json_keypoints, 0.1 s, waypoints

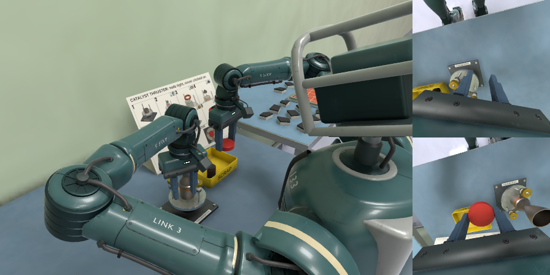R 419 -136 205, 0 -1 -100, 0 100 -1, 54. L 389 81 170, 1 0 -100, 42 91 0, 38. Base. Camera -29 497 672, 55 -67 -50, -77 -64 0
{"right": {"points": [419.1, -135.2, 324.9, 419.1, -173.0, 205.1, 419.0, -98.7, 204.7]}, "left": {"points": [388.0, 81.2, 290.4, 401.1, 107.2, 170.5, 376.7, 55.0, 170.4]}, "base": [0.0, 0.0, 0.000]}

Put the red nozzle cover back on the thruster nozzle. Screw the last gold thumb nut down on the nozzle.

{"right": {"points": [434.8, -86.6, 336.1, 434.9, -119.6, 216.2, 435.7, -54.1, 216.0]}, "left": {"points": [386.1, 135.0, 288.4, 397.8, 174.2, 168.7, 374.8, 97.4, 168.1]}, "base": [0.0, 0.1, 0.000]}
